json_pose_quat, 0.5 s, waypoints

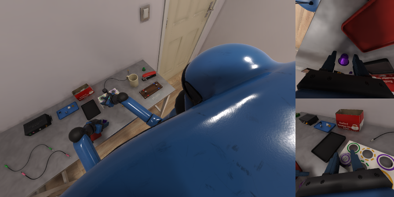R 569 -9 856, 66 49 -57, 59 -80 0, 36. L 436 81 821, 29 -43 -86, 82 57 0, 51. Base. Camera 80 -42 1538, 37 -31 -88, -65 -76 0
{"right": {"position": [0.569, -0.009, 0.856], "rotation": [0.147, -0.841, -0.276, -0.441], "gripper": 0.036}, "left": {"position": [0.436, 0.081, 0.821], "rotation": [0.237, 0.449, 0.853, -0.125], "gripper": 0.051}, "base": [0.000, 0.000, 0.000]}

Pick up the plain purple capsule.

{"right": {"position": [0.567, -0.009, 0.861], "rotation": [0.148, -0.841, -0.275, -0.442], "gripper": 0.051}, "left": {"position": [0.436, 0.081, 0.826], "gripper": 0.025}}
